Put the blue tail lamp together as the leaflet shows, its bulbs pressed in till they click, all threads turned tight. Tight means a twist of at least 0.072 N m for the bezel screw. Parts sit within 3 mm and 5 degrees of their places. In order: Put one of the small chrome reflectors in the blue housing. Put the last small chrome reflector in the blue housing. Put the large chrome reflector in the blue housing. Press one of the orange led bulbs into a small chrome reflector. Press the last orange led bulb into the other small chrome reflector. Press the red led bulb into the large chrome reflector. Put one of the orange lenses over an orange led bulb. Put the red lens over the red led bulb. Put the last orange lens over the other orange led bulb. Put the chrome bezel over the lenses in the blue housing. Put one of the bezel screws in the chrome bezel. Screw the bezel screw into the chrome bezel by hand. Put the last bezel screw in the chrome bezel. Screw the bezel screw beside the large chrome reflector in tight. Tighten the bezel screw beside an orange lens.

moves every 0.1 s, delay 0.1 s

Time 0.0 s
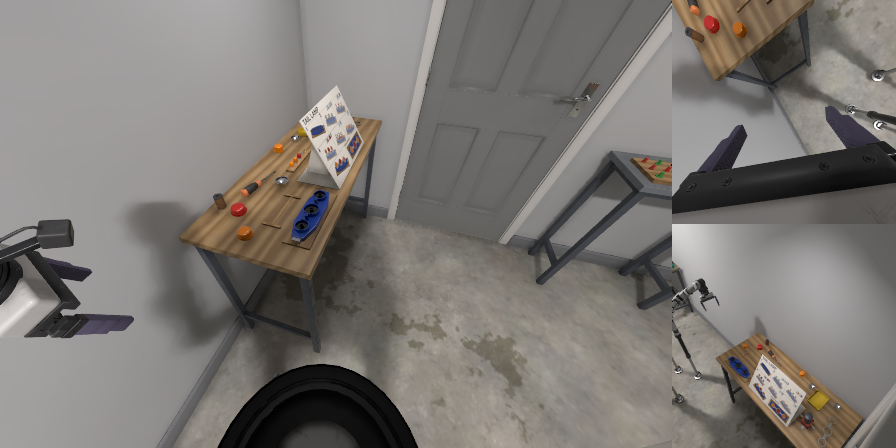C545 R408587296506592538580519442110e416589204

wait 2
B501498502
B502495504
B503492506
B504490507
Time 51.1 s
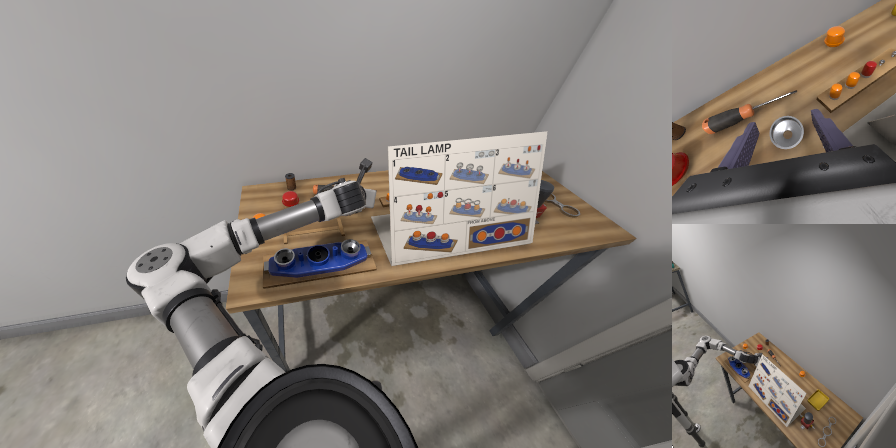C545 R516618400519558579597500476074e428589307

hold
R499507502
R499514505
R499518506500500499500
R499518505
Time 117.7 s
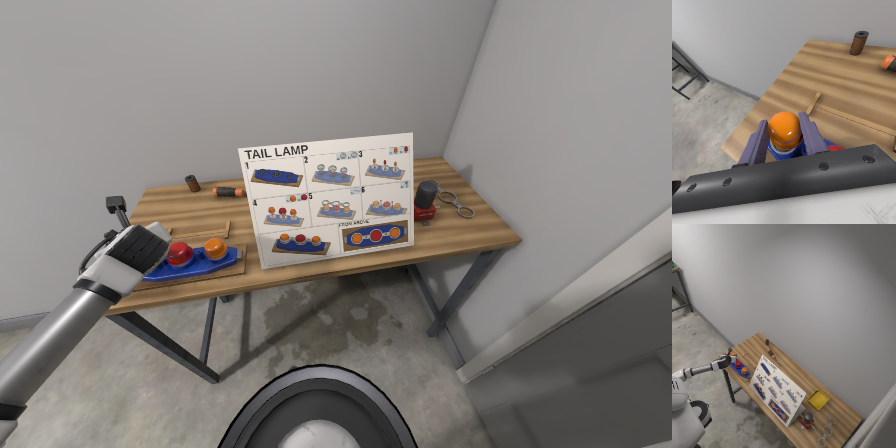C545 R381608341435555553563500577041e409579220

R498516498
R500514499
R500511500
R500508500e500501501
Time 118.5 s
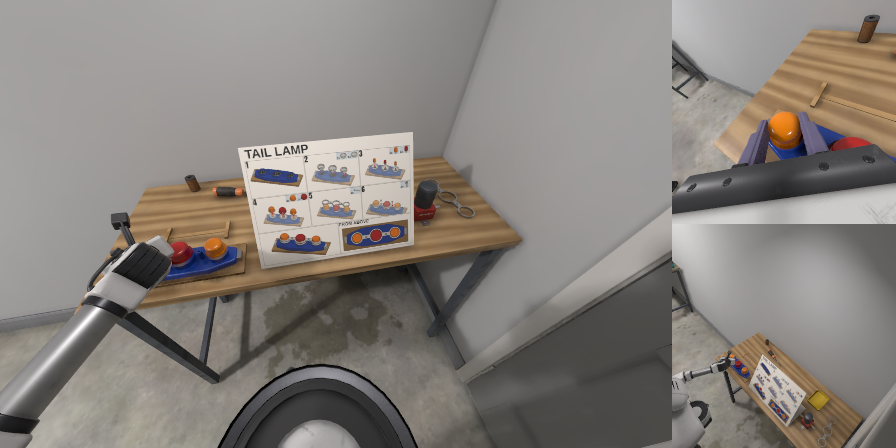C545 R380615339435555553563500577041e410584218

R500501500500499499508
R500501501500500500500
hold
hold
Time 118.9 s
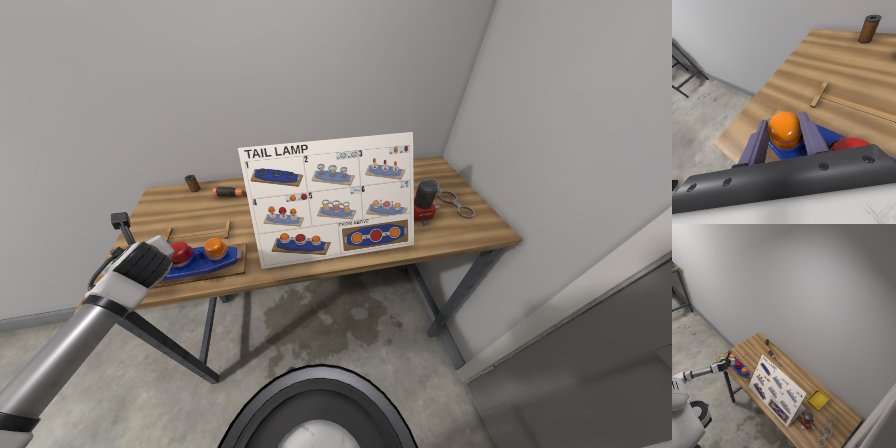C545 R380616339435555553563500578045e409584219

R500500500
R500494500
R500483500
R509474501500501500500
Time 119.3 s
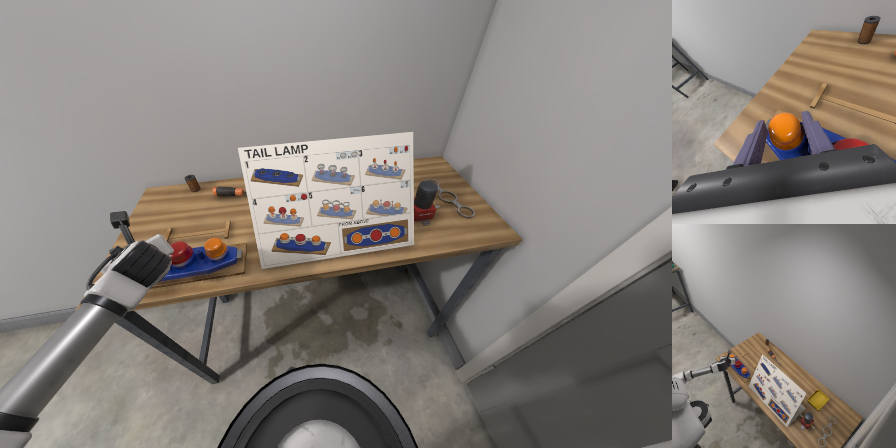C545 R380615339435555553563500578049e410583219

R526471503499503500500
R541473506499505499500
R549476508499505499500e497478512
R551479508499505500525
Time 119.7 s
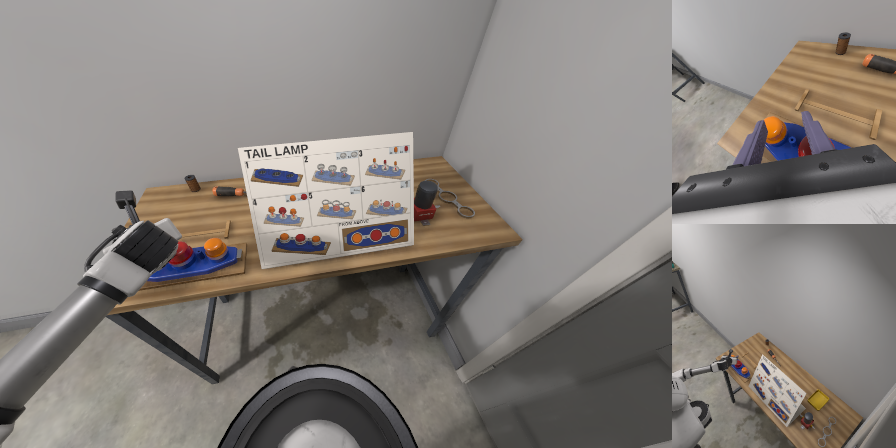C545 R392602341439556555567500574049e409577220

R553481508499505500500
R553482508499505499500
R554483508499506499500e496481526
R554483508499506499500
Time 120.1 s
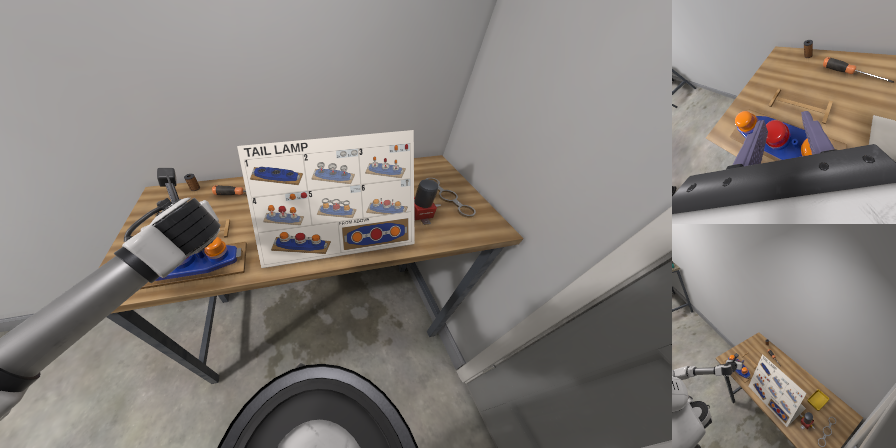C545 R415593344443557559572501569054e407568228

R554484508499506499500
R554485509499506499500
R554485509499505500500
R555486508499505500500e506476547
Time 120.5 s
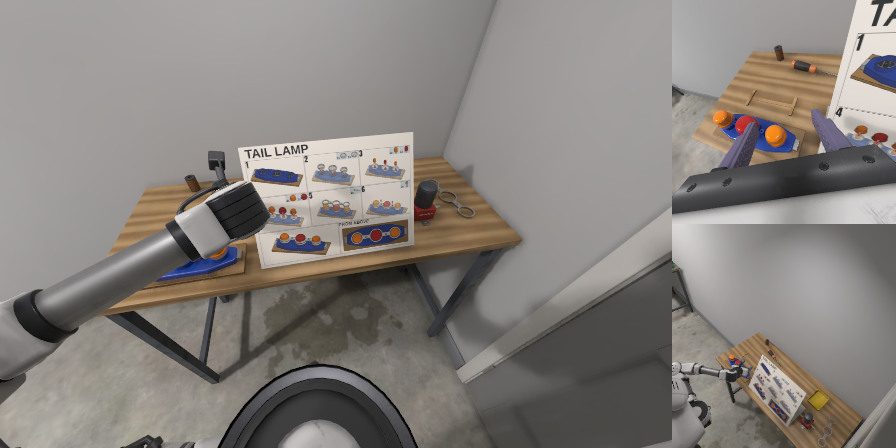C545 R438587348449558563578501562074e407561243

R555487509499505499500e510475549
R555488509498506499500
R555489509498506500500
R556490510499506500500
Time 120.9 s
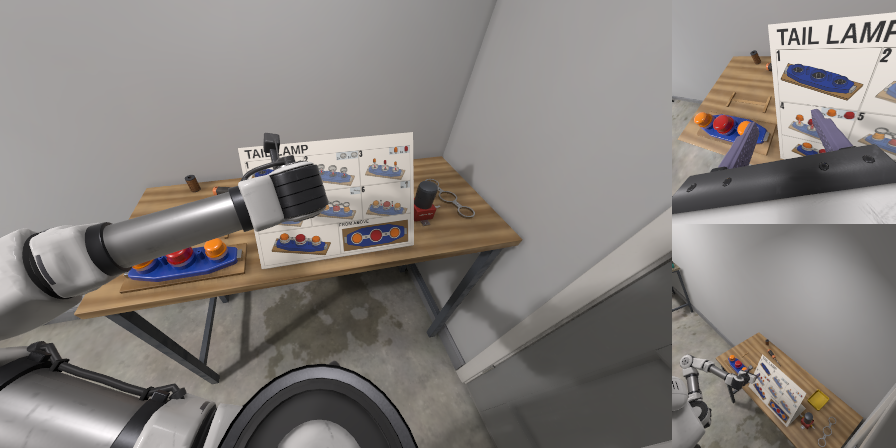C545 R462582351455560566583502556074e410552264

R556491510499505499500
R556492510499505499500
R556492510499506499500
R556493510499506499500
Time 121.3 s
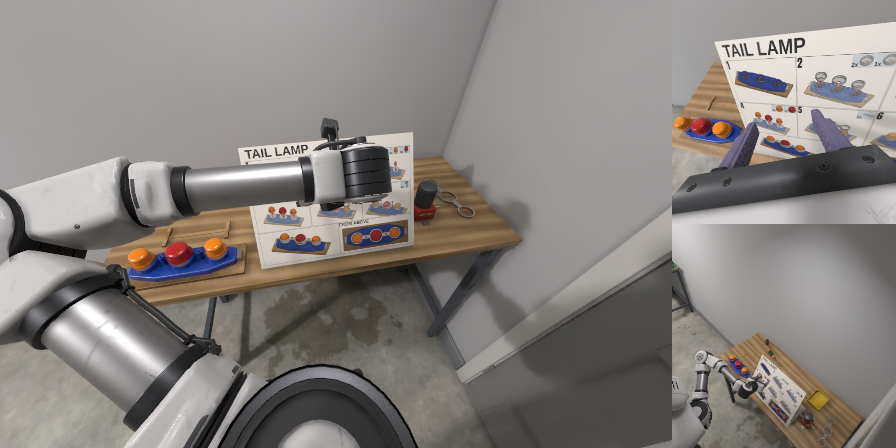C545 R486578355460561568587502549074e422543286

R556494510499506499500
R556496510499506500500
R556497511499506500500
R556498513499506499500
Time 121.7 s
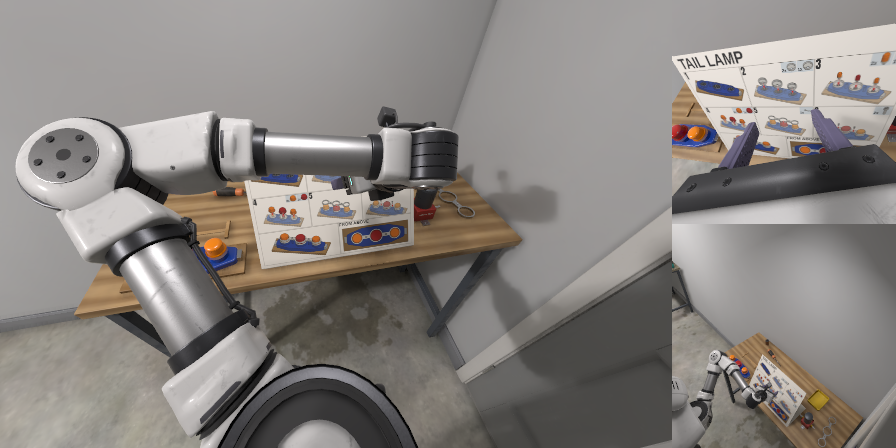C545 R510576359466563570591503542074e438536303

R556499516500506499500
R555500518500506499500
R554501520499506499500e543515532
R553504522499506499500e542521531
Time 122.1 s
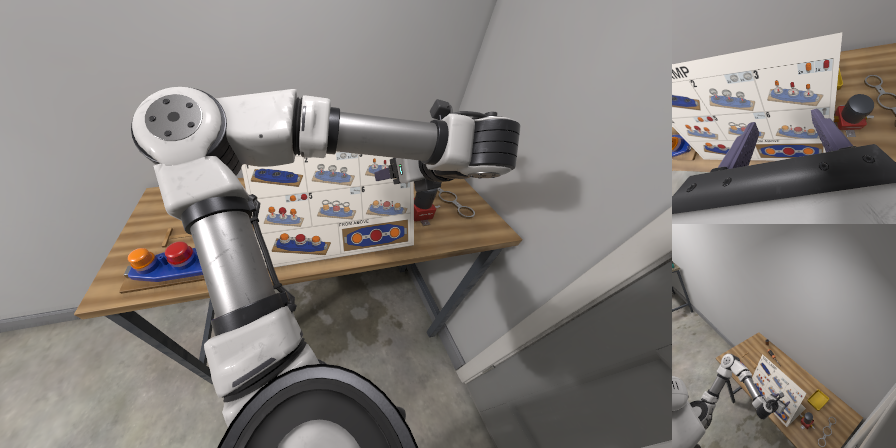C545 R531576365472564572594502535074e458533316

R551508525499506499500e542515523
R549508528500506500500e540510517
R548510530500506499500e539510514
R545512533499506499500e537513513
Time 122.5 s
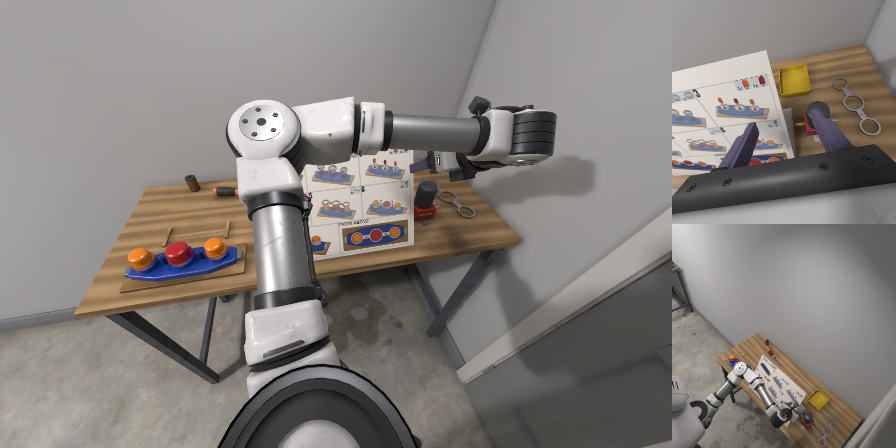C545 R556579377479566572596502526074e476540327

R542514536499506499500
R539517538500506499500
R538520539500506499500
R536524538500507499500
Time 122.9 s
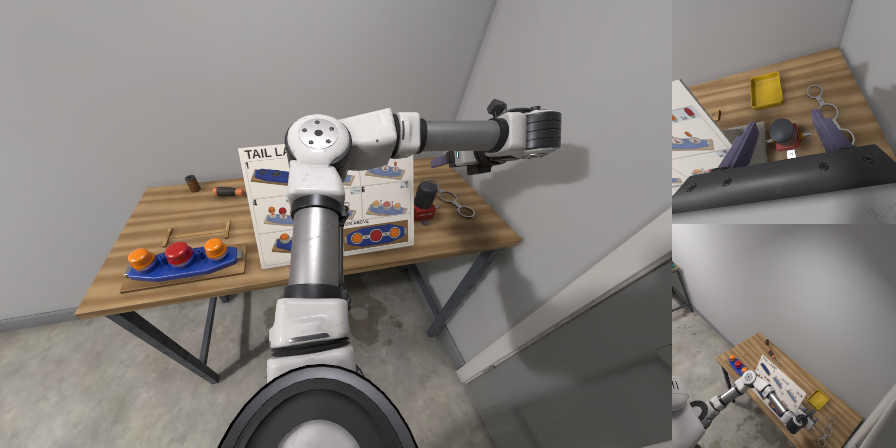C545 R574585392485567573598501519074e492546332

R533529536499507499500
R530534533499506499500
R527540530500506499500
R522545524500506499500
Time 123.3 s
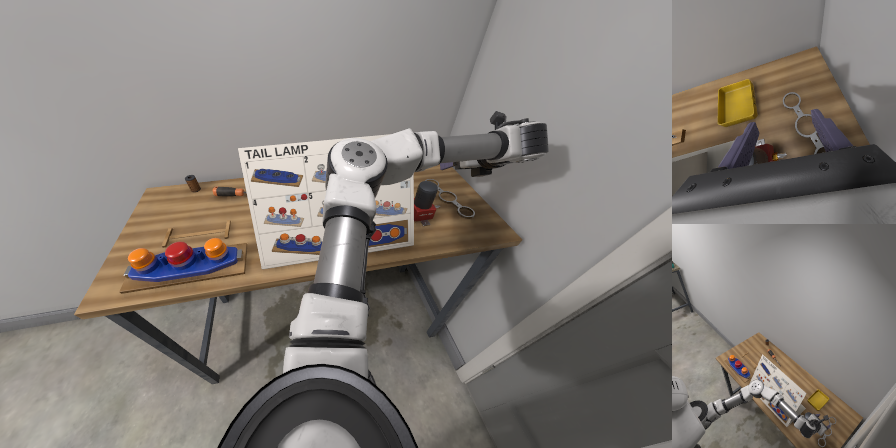C545 R588598406492569572599501511074e506556334

R514547517500506499500
R508542510500505499500
R503531505500504500500
R501518502
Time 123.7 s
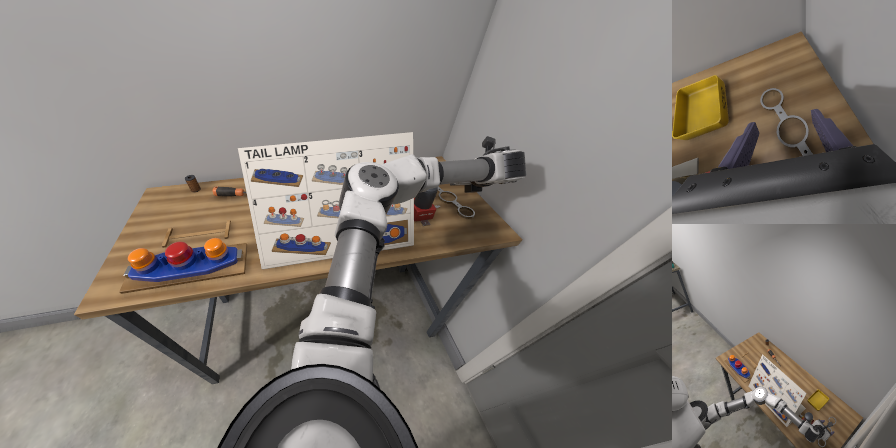C545 R594617412497569572600500503074e513568335

R500508501
hold
hold
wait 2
R500507502499500499500
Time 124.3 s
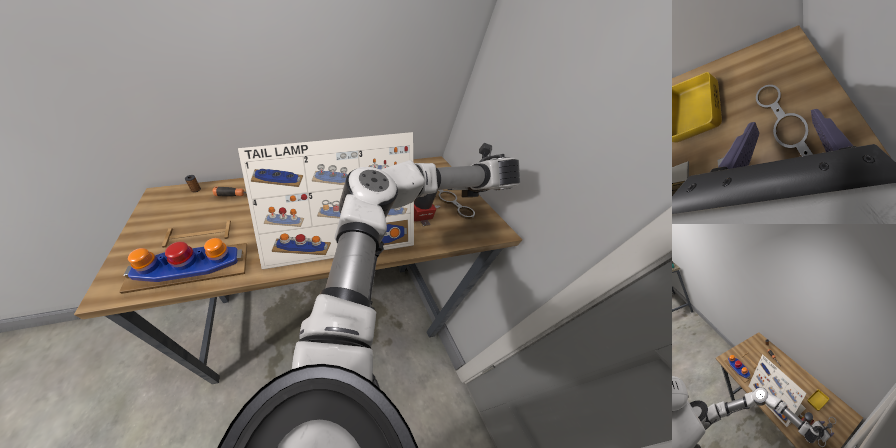C545 R594620412498569572600500502074e513570335

R501515504
R501521505
R502521505499500499500
R501517503
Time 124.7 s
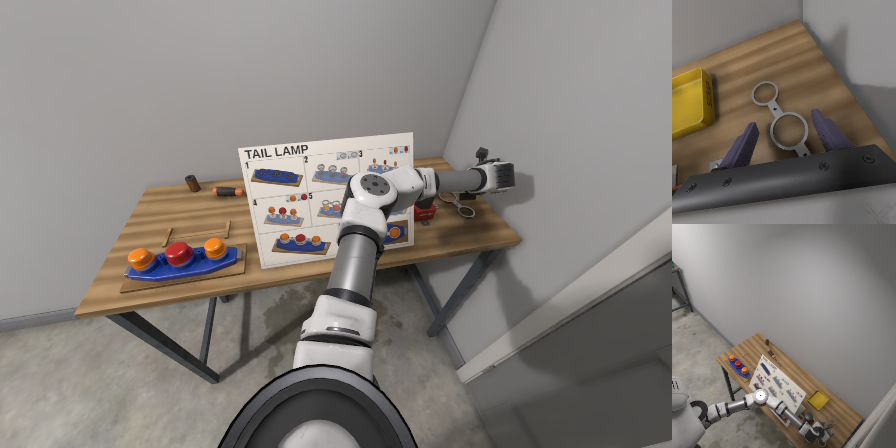C545 R595625414499570572600500502074e514573335

R500512501
R501506500
R501502500
hold
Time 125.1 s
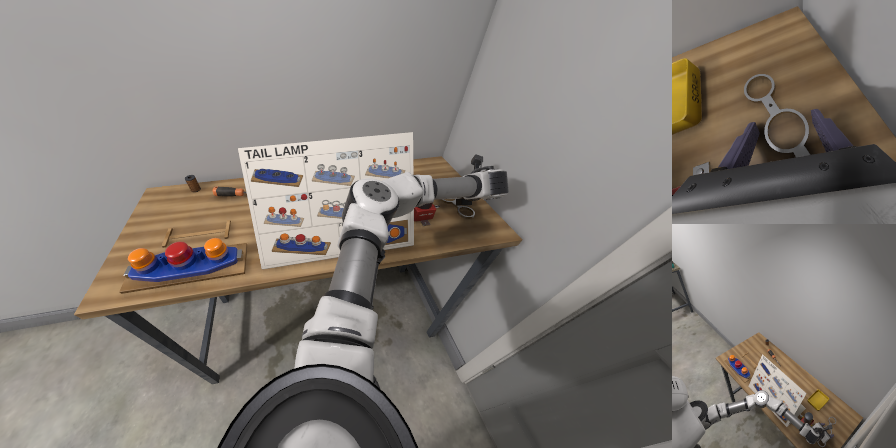C545 R595631415499570571600499502074e515576335

R499500500500500500478
hold
R500500500
hold
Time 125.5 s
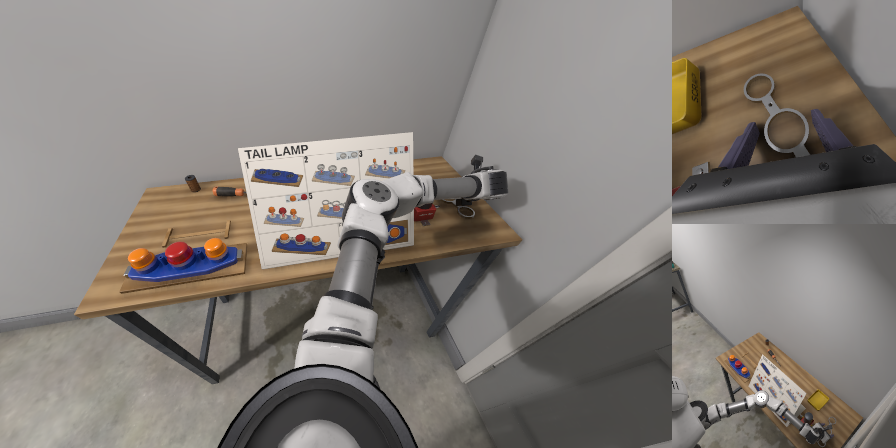C545 R595631415499570571600499502070e514576335

hold
hold
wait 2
R500489500500500500504
R499476498
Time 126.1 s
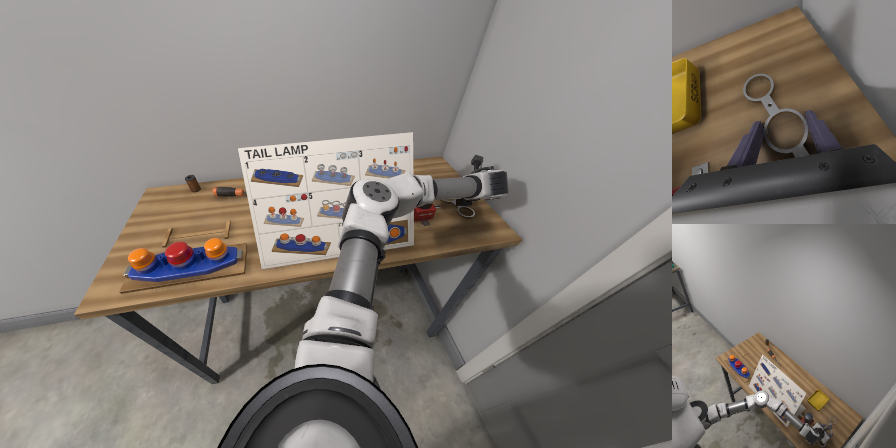C545 R595631415499570571600499502059e515576335

R497463490
R494458480
R491457470
R489460463
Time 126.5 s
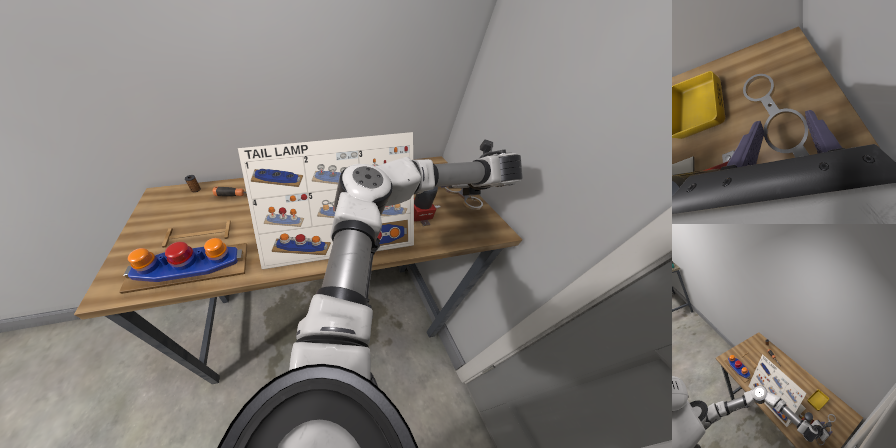C545 R593615409500570571600499502059e510569335

R487462459
R487464458
R487465458
R485466457e481471492
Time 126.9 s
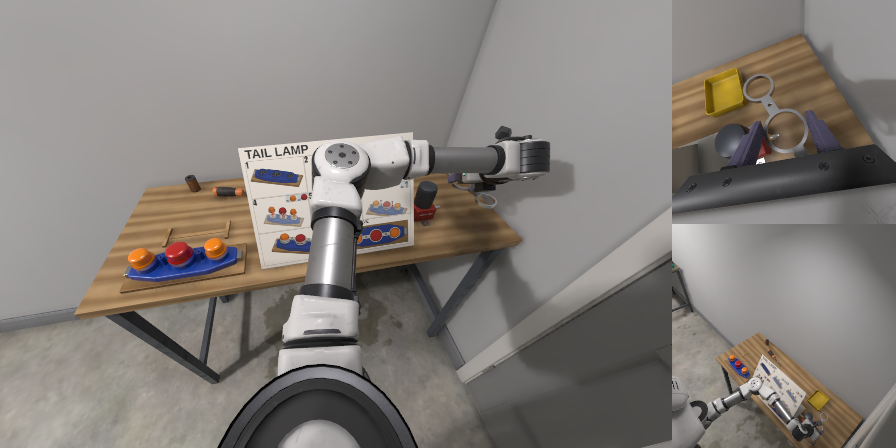C545 R588599391500570572600499502059e500558335

R480467458e479473491
R475469459
R469473462
R463476465
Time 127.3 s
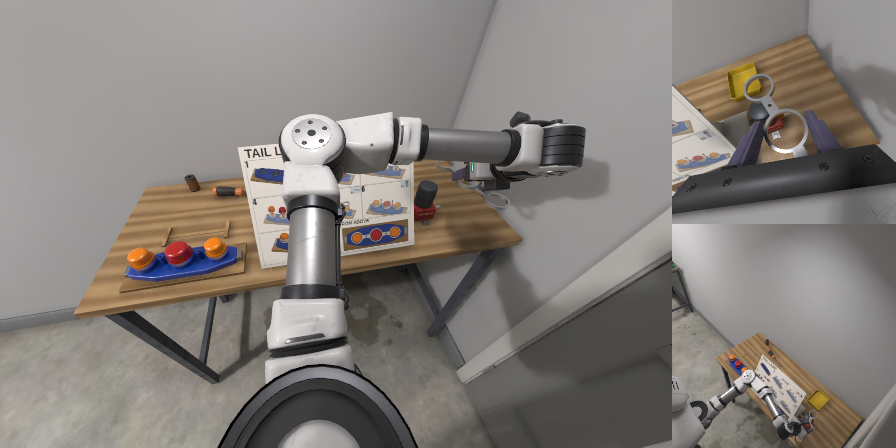C545 R579585374500570572600499501059e491546331

R457480469
R453484472499499500500
R449488476
R447491480
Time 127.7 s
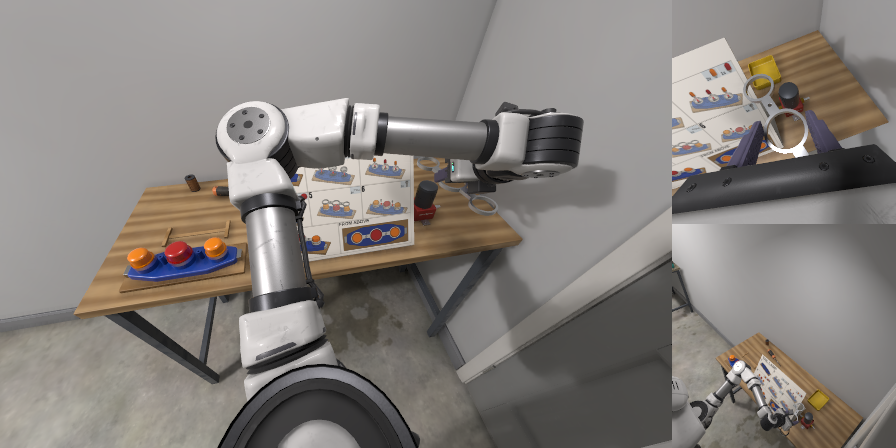C545 R561576361500570572600498502059e473540326

R445494484500497501500
R443497486499494500500e452507478
R441500489499490500500e456509477
R440501491500486500500e460506475
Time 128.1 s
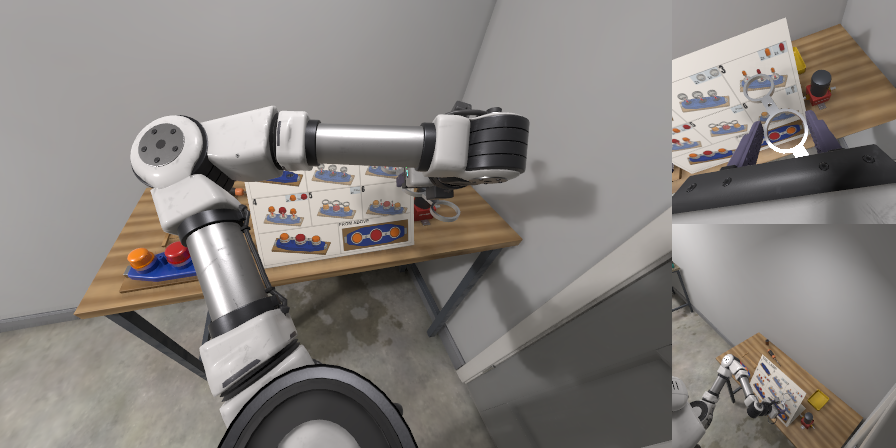C545 R537574354496570571600498507059e452541317

R440502491500484501500e464505474
R439503491499484501500
R439505492499484500500
R439506493500483500500e467494456
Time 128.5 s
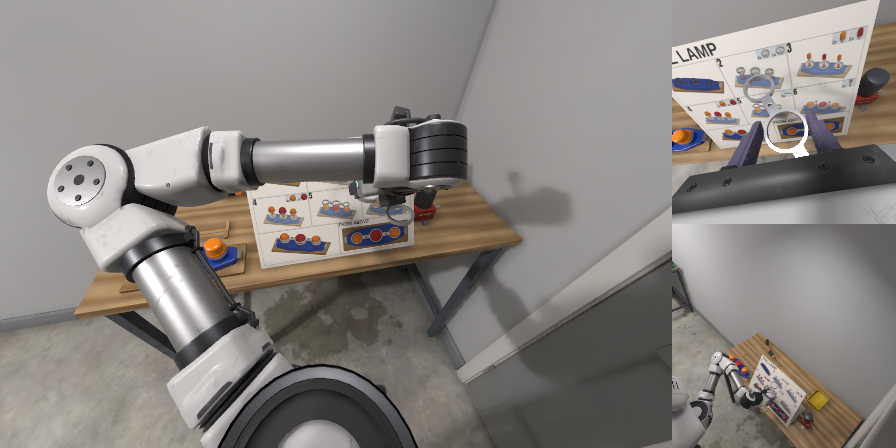C545 R512575351480570569596499528059e436544306

R440506492500483500500e470492453
R441507492500484501500
R441508493500484500500
R441510493500484500500e478504456
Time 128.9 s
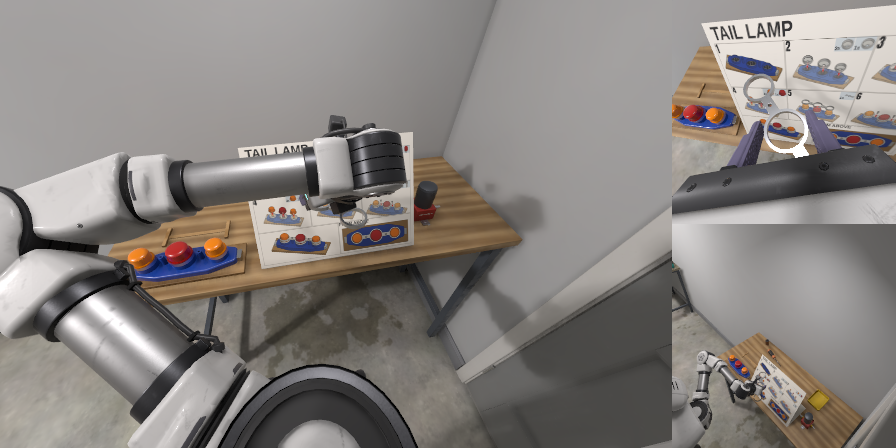C545 R490578348466570563588499548059e422544288

R442510493500484501500e483495453
R442511493500484501500e486499456
R442512494500485500500
R443514494500485500500
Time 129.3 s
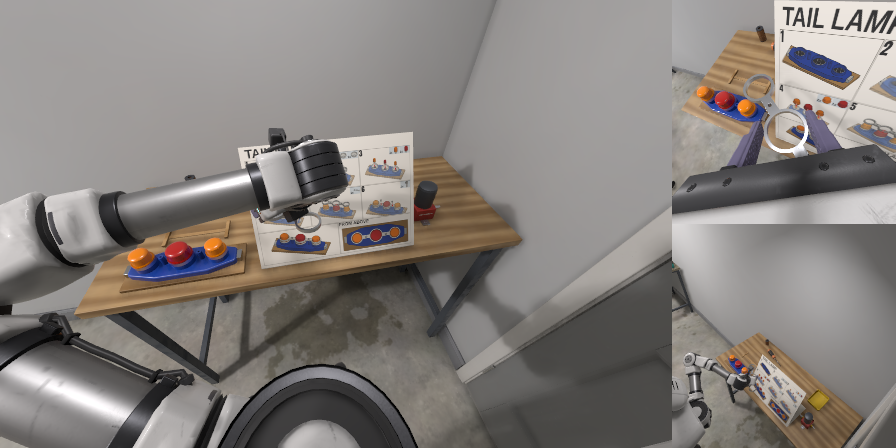C545 R461583345451570552572499569059e414545269

R444515494500484501500
R444516495500484501500
R444517496500484500500
R445518495500485500500
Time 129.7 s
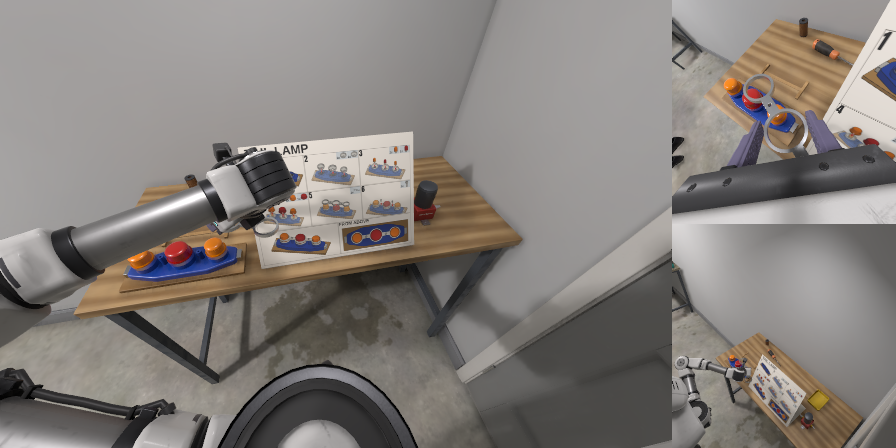C545 R437589343440570539555500584059e410550256

R446520495500485501500
R448522495500484501500
R452525495500485500500
R458526496500487500500
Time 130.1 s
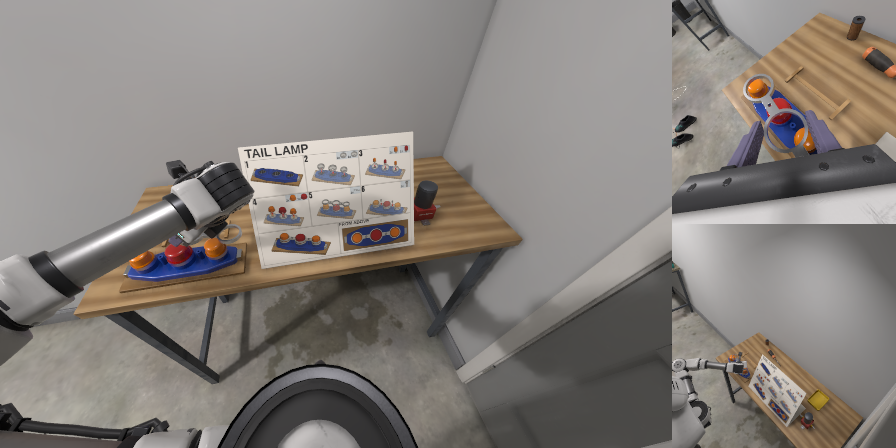C545 R414598341432570524534500594059e408555249

R472524497500490501500
R486519498500493501500
R495511500
R499503501500499500500
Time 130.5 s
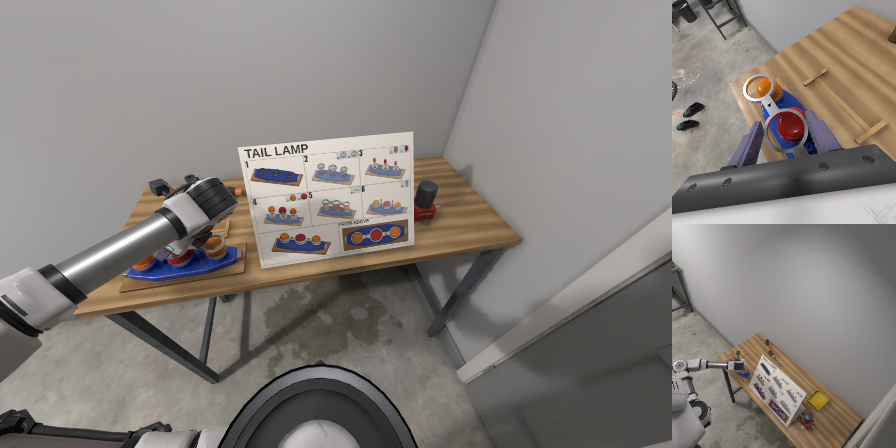C545 R403608339429569515521500598059e407560249

hold
hold
R494503506
R489507511500499500500
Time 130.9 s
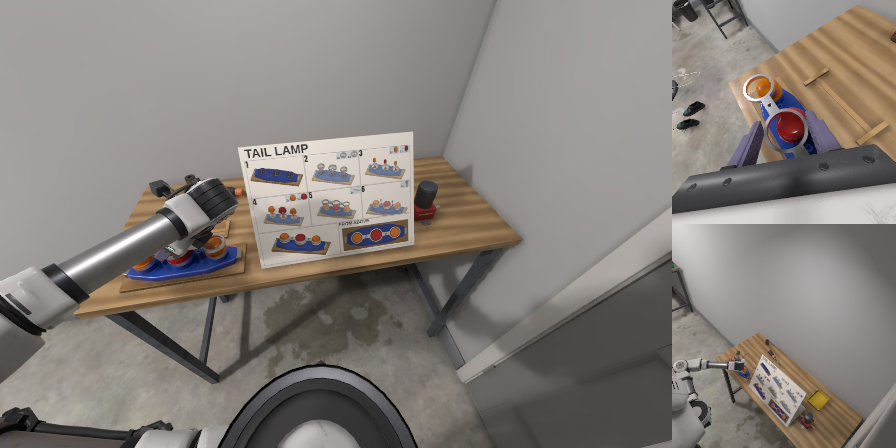C545 R403608340429569515521500598059e407560250

R492511509
R497511504
R500510501
R500510500
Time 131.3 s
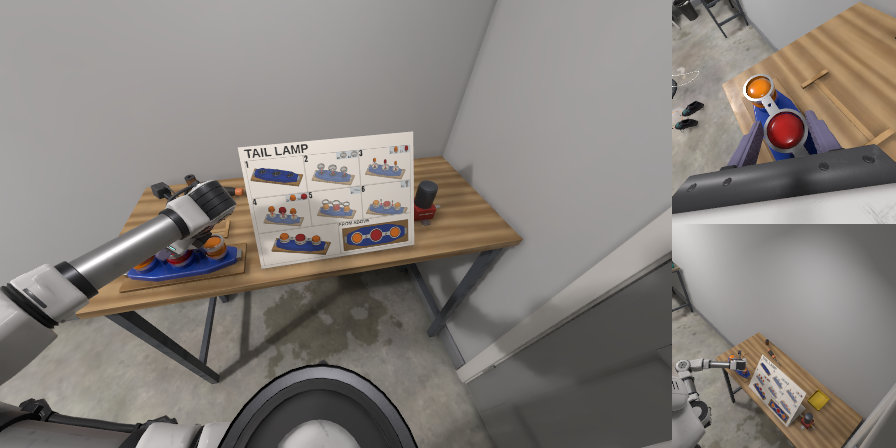C545 R400612343429569514519500598059e406563252

R500511500
R500510500
hold
hold
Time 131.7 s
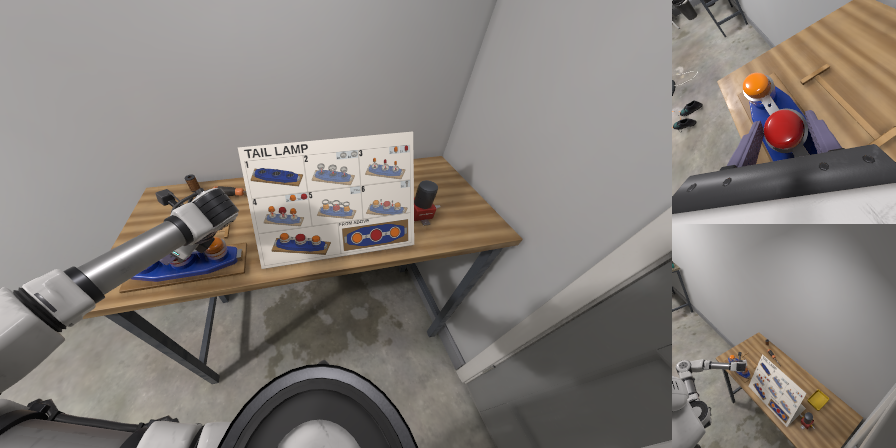C545 R400616343429569514520500598059e406565253

hold
R500501499500500499510
R500501499500500499508
R500501500
hold
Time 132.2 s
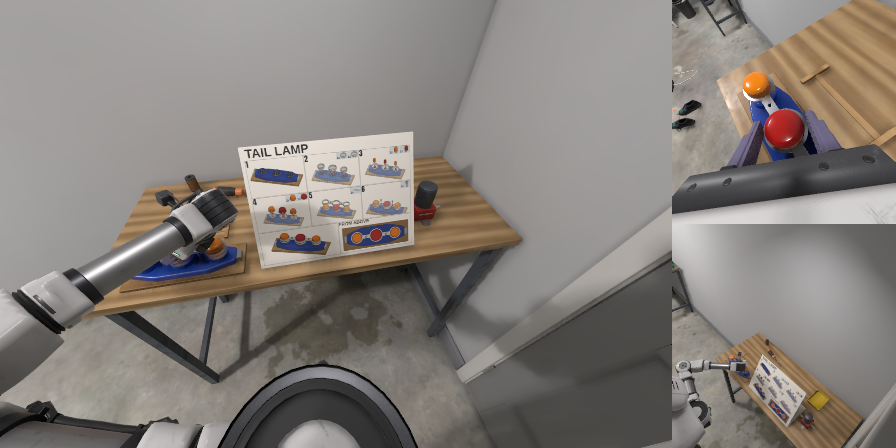C545 R400616343429569514520499598059e406565252

hold
R500500500
R500496500
R500489500
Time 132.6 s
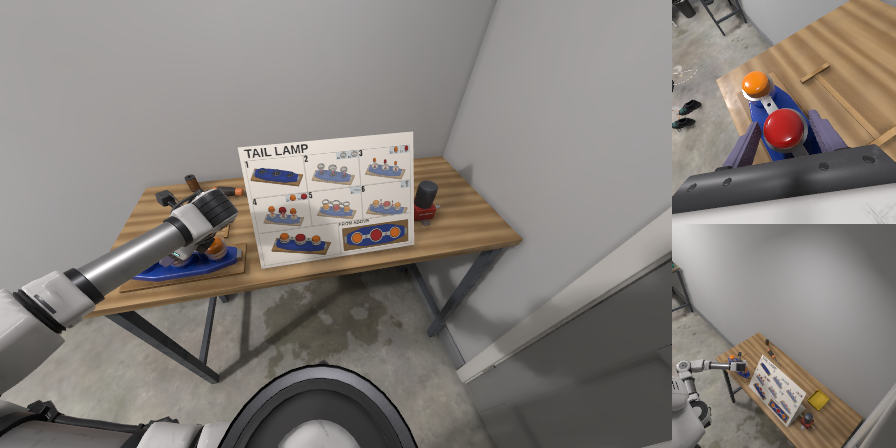C545 R400617343430570514520500598067e406565252

R500479500
R500470500
R500466500
R499467500
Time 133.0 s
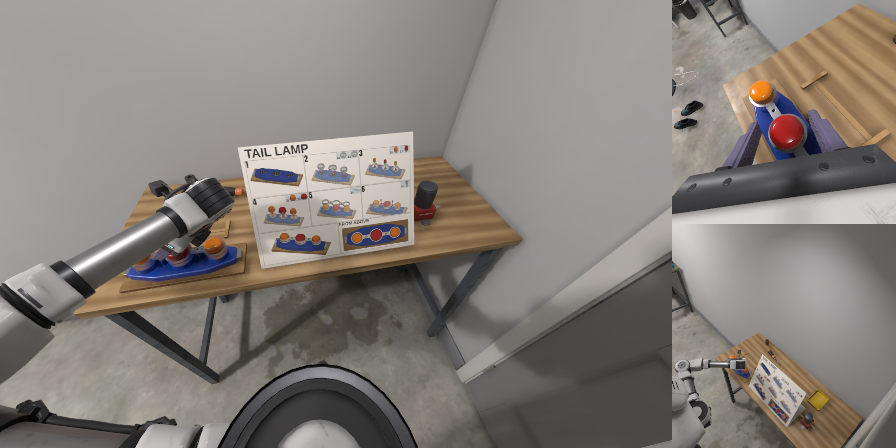C545 R400608343430570514520500598067e407561252

R499473500
R500480500
R500488500
hold
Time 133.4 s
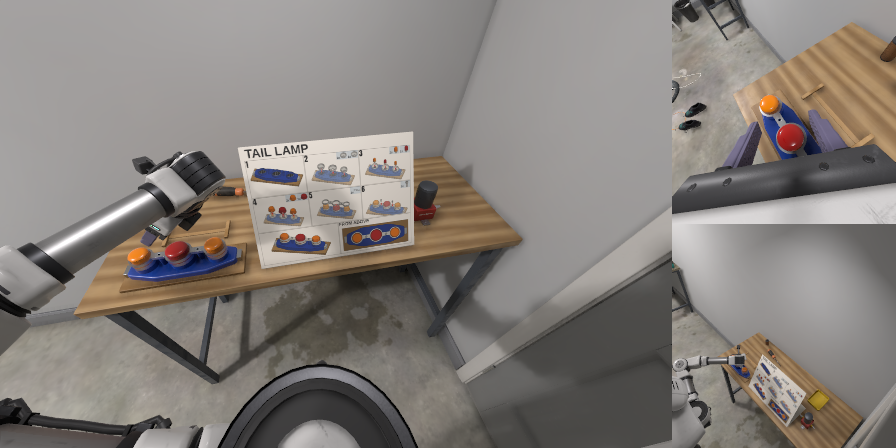C545 R400597343430570514520500598067e408556251

hold
hold
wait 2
B500502500
B501505500
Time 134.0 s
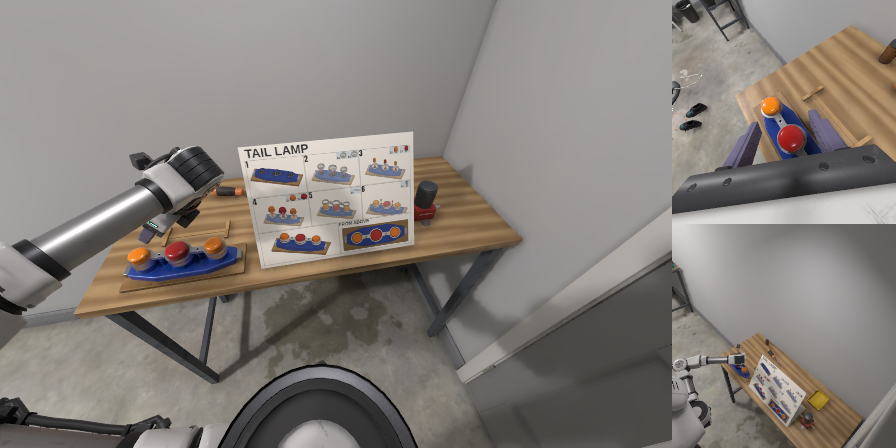C545 R400596343430570514520500598067e408555251

B502509500
B504514500
B504518499
B505521499
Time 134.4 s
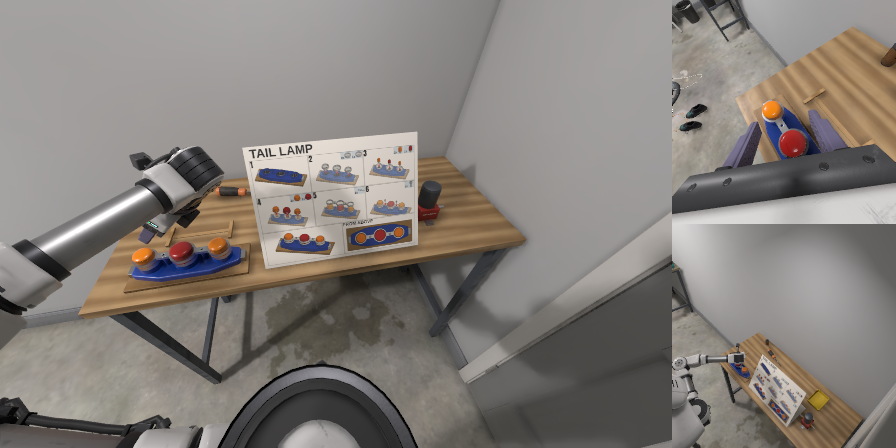C545 R400595343430570514520500598067e408555251

B506524499
B507527500
B507530500
B507533499
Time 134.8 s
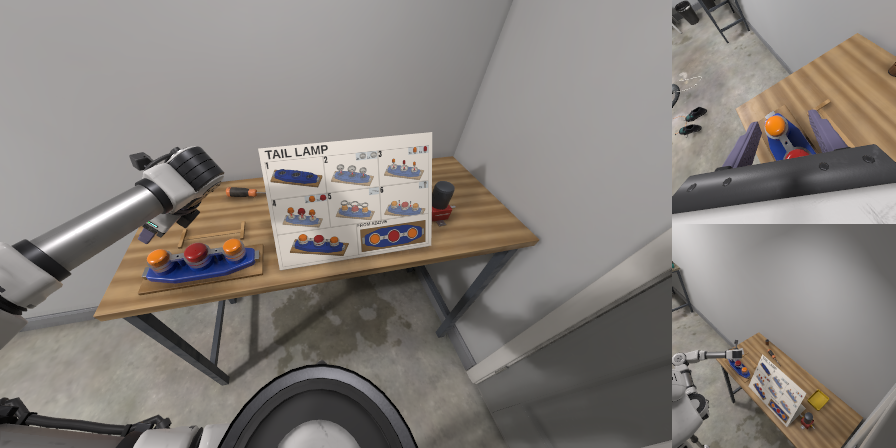C545 R400596343430570514520500598067e408555251

B508536499
B509538499
B510540499
B510542499
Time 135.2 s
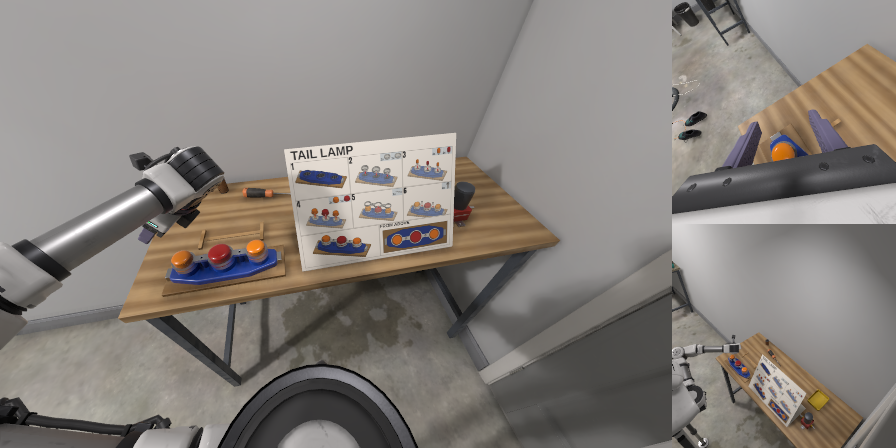C545 R400596343430570514520500598067e408555251

B510543499
B510544499
B511545499
B511546499
